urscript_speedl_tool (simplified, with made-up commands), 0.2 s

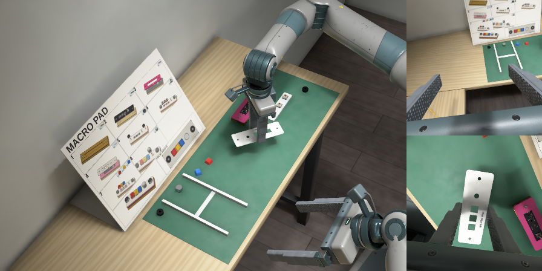R 99 1348 1143, 0 100 0, -32 0 95, 48. L 131 1102 666, -72 58 37, 50 7 86, 128. Base. Camera 1423, -3 76 64, 100 4 0

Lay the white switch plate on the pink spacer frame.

right: speedl(in_tool([-0.028, 0.096, -0.002, 0.01, 0.00, 1.75]), a=5)
right: rq_move(172)
left: speedl(in_tool([0.000, 0.000, 0.000, 0.00, 0.00, 0.00]), a=5)
left: rq_move(0)
set_base([0.000, 0.000, 0.00])
